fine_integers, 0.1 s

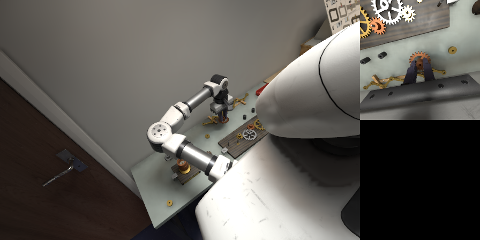R 632 -222 88, -1 0 -100, 7 100 0, 17. Base. Camera 148 202 746, 68 -26 -68, -56 -79 -26
63249,-22182,8755,-1136,-31323,50,1706,0,0,0

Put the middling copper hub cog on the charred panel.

59075,-20908,9740,-1489,-31308,46,29,-1,5,0
